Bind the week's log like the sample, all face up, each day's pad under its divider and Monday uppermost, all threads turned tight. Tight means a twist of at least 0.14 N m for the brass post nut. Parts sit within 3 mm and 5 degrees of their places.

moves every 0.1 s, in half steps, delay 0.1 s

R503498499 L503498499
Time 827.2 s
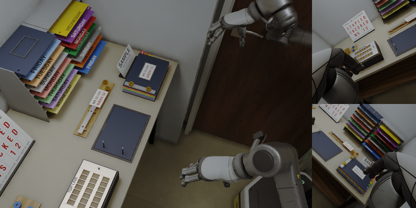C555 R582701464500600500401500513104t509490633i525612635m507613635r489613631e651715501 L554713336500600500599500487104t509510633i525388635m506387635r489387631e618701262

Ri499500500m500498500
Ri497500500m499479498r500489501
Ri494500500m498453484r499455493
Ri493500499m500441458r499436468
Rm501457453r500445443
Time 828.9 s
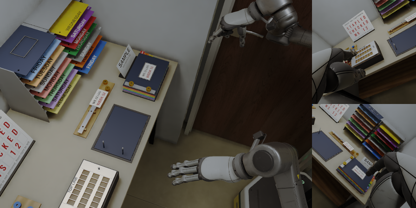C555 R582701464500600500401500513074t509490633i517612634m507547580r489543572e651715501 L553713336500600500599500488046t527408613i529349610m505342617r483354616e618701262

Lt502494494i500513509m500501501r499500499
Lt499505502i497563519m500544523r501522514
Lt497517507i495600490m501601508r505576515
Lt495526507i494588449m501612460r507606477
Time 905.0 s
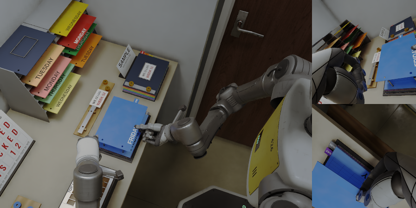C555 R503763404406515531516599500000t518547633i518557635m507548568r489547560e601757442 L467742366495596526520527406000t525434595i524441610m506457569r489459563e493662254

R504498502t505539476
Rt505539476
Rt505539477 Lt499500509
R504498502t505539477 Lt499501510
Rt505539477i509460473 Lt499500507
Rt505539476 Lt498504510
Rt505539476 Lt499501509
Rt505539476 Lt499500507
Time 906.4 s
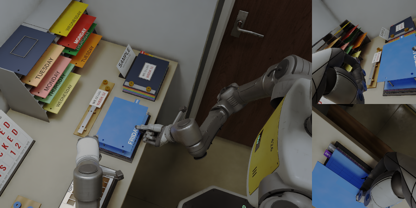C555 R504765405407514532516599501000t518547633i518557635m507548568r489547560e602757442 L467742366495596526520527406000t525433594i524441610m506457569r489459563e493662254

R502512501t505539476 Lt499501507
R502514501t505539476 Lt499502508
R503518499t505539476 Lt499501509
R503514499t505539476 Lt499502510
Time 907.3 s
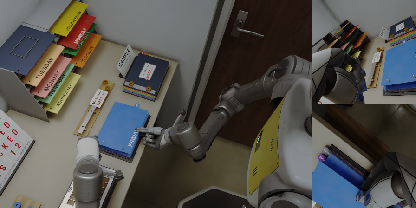C555 R504770405406514532516599501000t518546634i518557635m507548568r489547560e604758442 L467742366495596526520527406000t525433594i524442609m506457569r489459563e493662254

R502506501489500485500t500499500i500501500 Lt499501509
R506508500486500481500 Lt499502510
R513508499486498481500 Lt499501508
R526502495489500485500t500500499i498500499 Lt499503509
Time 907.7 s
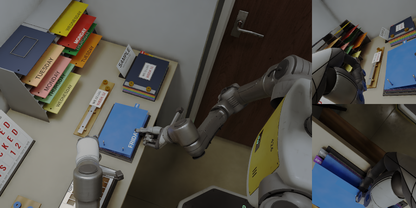C555 R504771405408524531524597495000t517544634i520559635m507548568r489547560e603758441 L467742366495596526520527406000t525433594i524441609m506457569r489459563e493662254

R537494489495500491500t500499499i499501499 Lt499501509
R534462490500500500500e504506491 Lt499500507
R519422495503500508500t499497500i499502500m500500502r500499502e484500491 Lt499500508
R491408507502500510500t499496501m500499505r500499505
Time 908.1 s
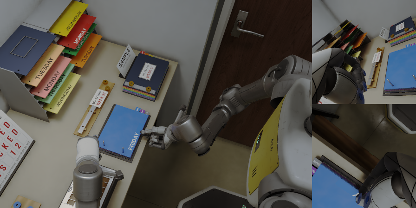C555 R510769403410532529530595491000t517543633i518560634m507548568r489547560e605758441 L467742366495596526520527406000t525434594i524441610m506457569r489459563e493662254

R462418519502502510500i500501501r500499506 Lt499500510
R430442534502502510500i500501501m500499508r500499506 Lt499501508
R405464547m500500505r500499505e436470519
R391476554503500503500m500501504r500498504e437466522 Lt499502508
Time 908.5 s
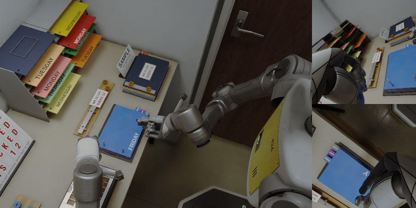C555 R500752408408525530523597492000t517540634i517562635m507547575r489545567e591753443 L467742366495596526520527406000t525433594i524441610m506457569r489459563e492662254

R388480556501500503500t500499500m500500502r500499503e437462522
R388480557500500504500m500500502e437458522 Lt498504510
R389480558m500500502e439458518 Lt499500510
R390482556500498504500m500500502e438456513 Lt499500507
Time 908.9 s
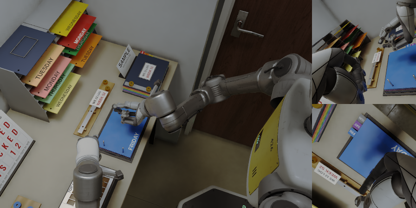C555 R476748420408523531521597493000t517539634i517562635m507547578r489544571e578745447 L467742366495596526520527406000t525434594i524441610m506457569r489459563e493661254

R391484554e438454509 Lt499501508
R398488553501500503500e442456504 Lt499500509
R403494551501500503500e444458499 Lt499502510
R409498547e448460496 Lt499501508
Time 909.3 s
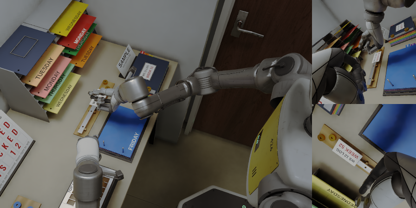C555 R456746430407521531520598494000t517539634i517562635m507547580r489544571e568738448 L467742366495596526520527406000t525433594i524441610m506457569r489459563e493661254

R417502544e450460490 Lt498504510
R431504536 Lt499501509
R447506528 Lt499502510
R471504518 Lt499501508
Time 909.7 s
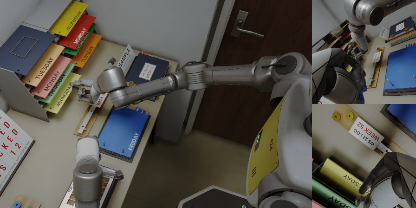C555 R438746439407521531520598494000t517539634i517562635m507547580r489544571e558730447 L467742366495596526520527406000t525433594i524441610m506457569r489459563e493661254

Lt498504510
Lt499501509
Lt499501507
Lt499502508
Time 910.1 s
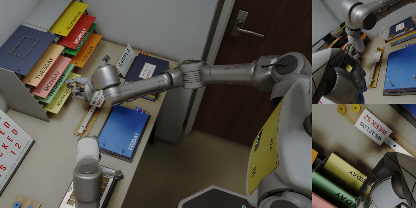C555 R434747441407520530519598494000t517539634i517562635m507547580r489544571e556728446 L467742366495596526520527406000t525433594i524441610m506457569r489459563e493661254

R495500502 Lt499501509
R483502504 Lt499502511
R479502504 Lt499501508
R482500506 Lt498504510
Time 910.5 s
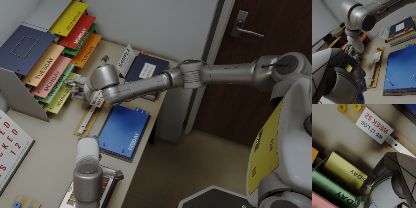C555 R432747442407520530519598494000t517539634i517562635m507547580r489544571e554727446 L467742366495596526520527406000t525433594i524441609m506457569r489459563e493661254

R484498507 Lt499501510
R485498505 Lt498504511
R487498505 Lt499501507
R490496504 Lt499501507
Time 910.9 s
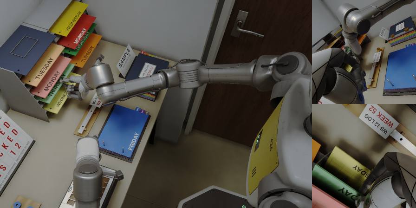C555 R428748443407520530519598494000t517539634i517562635m507547580r489544571e551725444 L467742366495596526520527406000t525433594i524441609m506457569r489459563e493661254

R494496504
R499498502 Lt499500508
Lt499500510
hold
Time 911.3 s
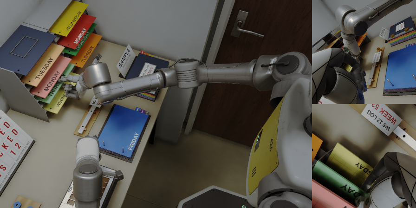C555 R426747444407520530519598494000t517539634i517562635m507547580r489544571e550723443 L467742366495596526520527406000t525434594i524441610m506457569r489459563e493661254

hold
Rt500503500i500496500
Rt500504500
Ri500495500
Rt501504500
Rt501511496i502488495
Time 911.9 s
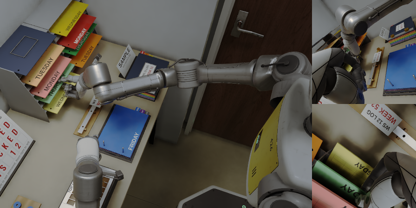C555 R426747444407520530519598494000t517541634i517559636m507547580r489544571e550723443 L467742366495596526520527406000t525433594i524441610m506457569r489459563e493661254

Rt503527488i506472486m500500497r500500497
Rt505540476i509460473
Rt505541476i509460473m500500496r500500497
Rt505540476i509459473m500500497r500500497
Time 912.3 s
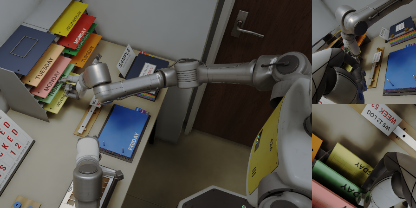C555 R426747444407520530519598494000t518544633i518557635m507547577r489544568e550723443 L467742366495596526520527406000t525433595i524441610m506457569r489459563e493661254

R514498497501500503500t505539477m500500497r500500497
R529498493502498505500t505539477m500500497r500500497
R554496485504498512500t505539477i509458472m500500497r500501497
R575494477505500519500t505539477m500500497r500501497e565558516
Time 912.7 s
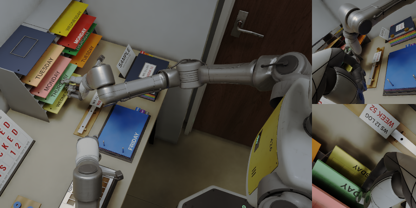C555 R429747442406518530517598495000t518545633i518558635m507547573r489544565e552725445 L467742366495596526520527406000t525432595i524441610m506457569r489459563e493661254

R591492473506500522500t505539477m500500497r500501497e578564515
R602490468505500519500t505539477m500500497r500501497e581560514
R606492468504500512500t505539477m500500497e577550512
R604494467t505539477m500501498r500501499
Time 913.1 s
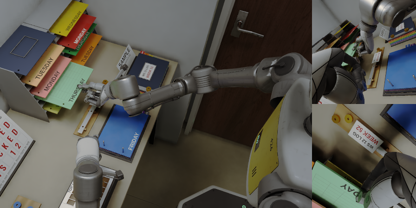C555 R451745435405504530504600499000t518545633i518557635m507547569r489545561e573740449 L467742366495596526520527406000t525432595i524441610m506457569r489459563e493661253

R601496464t505539477m500501498r500501499
R599500459t505539477
R598506452504502502500t505539477e555538486
R594510446t505539477e553538476
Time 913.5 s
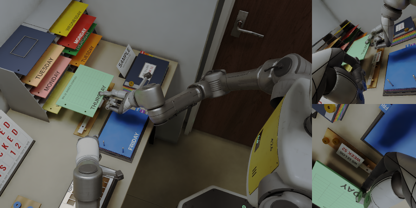C555 R470745428405504530503600499000t518544633i518557635m507548568r489546560e583745451 L467742366495596526520527406000t525432595i524441610m506457569r489459563e493661254

R592512440504500502500t505539477e547536474 Lt499502507
R590514440504500500500t505539477e546532473
R590516440t505539477e545532469 Lt499502509
R590516440504500500500t505539477e546528467 Lt499501508
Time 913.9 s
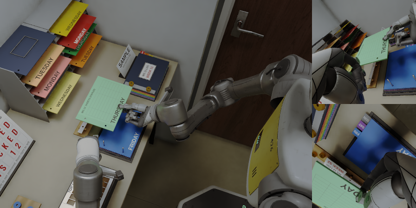C555 R491749414405503530504600502000t518544633i518557635m507548568r489546560e596755444 L467742366495596526520527406000t525433594i524441609m506457569r489459563e493661254

R575522449t505539477 Lt499502510
R555530462t505539477 Lt499501507
R533538477502502501500t505539477 Lt499500508
R517542490t505539477 Lt499501510
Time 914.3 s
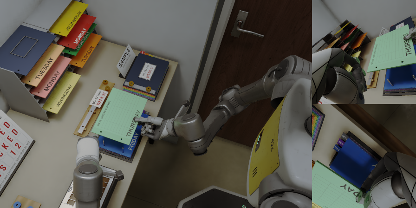C555 R503755406405503531504600504000t518544633i518557635m507548568r489546560e605759440 L467742366495596526520527406000t525433594i524441610m506457569r489459563e493662254

R508540497t505539477 Lt499502508
R503534499500498500500t505539477 Lt499502510
R502522501t505539477 Lt498504510
Rt505539477
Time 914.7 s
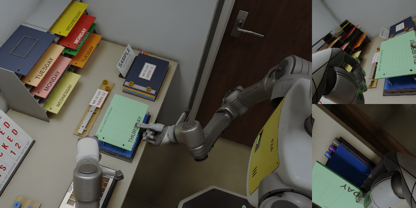C555 R504762405405503531504600504000t518544633i518557635m507548568r489546560e608759440 L467742366495596526520527406000t525433594i524441610m506457569r489459563e493662254

Rt505539477
Rt505539477 Lt499500509
Rt505539477 Lt499501510
R502502501497502497500t505539477 Lt499500507
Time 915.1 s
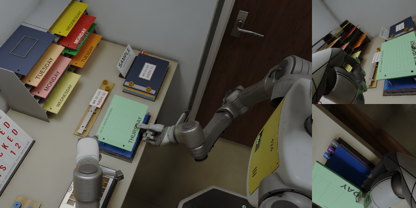C555 R504763405405503531504600504000t518544633i518557635m507548568r489546560e608759440 L467742366495596526520527406000t525433594i524441610m506457569r489459563e493662254

R500510500495502491500t505539477 Lt498504510
R499512497495502491500t505539477 Lt499501509
R501510498t505539477
R503510499t505539477 Lt499500507
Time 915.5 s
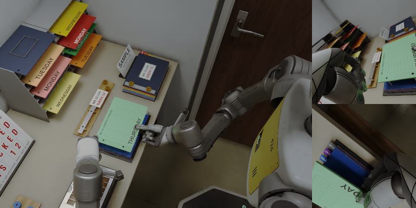C555 R503765405406509532509600501000t518544633i518557635m507548568r489546560e607760439 L467742366495596526520527406000t525433594i524441610m506457569r489459563e493662254

R504512502t505539477 Lt499502508
R502514501t505539477 Lt498504510
R502518501t505539477 Lt499501509
R502514501t505539477 Lt499502510
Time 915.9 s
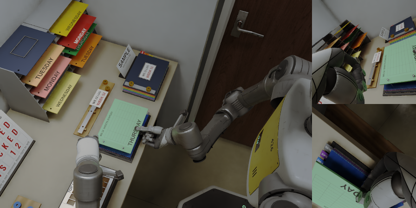C555 R503768405406508532509600501000t518544633i518557635m507548568r489546560e608760439 L467742366495596526520527406000t525433594i524441610m506457569r489459563e493662254

Rt505539477 Lt499501508
Rt505539477 Lt498504510
Rt505539477 Lt499501509
R503498499500500500500t504535481i508461476 Lt499501508
R502500501496500494500t501517493i503481492 Lt499502508
